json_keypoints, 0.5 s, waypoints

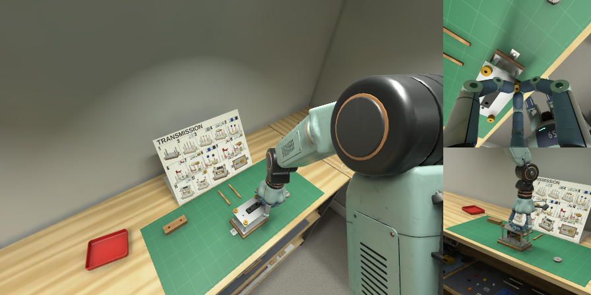R 421 -10 90, 1 1 -100, -84 -54 -1, 10, tips 0 -13 132, 12 6 133, -10 8 132. Base. Camera 57 200 725, 75 -8 -66, -11 -99 0
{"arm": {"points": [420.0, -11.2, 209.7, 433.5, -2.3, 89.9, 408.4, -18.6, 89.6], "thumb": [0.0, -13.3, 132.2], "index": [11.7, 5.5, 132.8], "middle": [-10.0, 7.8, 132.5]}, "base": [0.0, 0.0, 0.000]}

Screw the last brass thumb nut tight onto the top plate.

{"arm": {"points": [419.6, -10.7, 209.4, 430.2, -8.0, 89.4, 410.6, -12.1, 89.3], "thumb": [0.0, -7.6, 128.4], "index": [0.0, 4.5, 126.7], "middle": [-4.2, -0.4, 126.4]}, "base": [-0.7, 0.0, 0.000]}
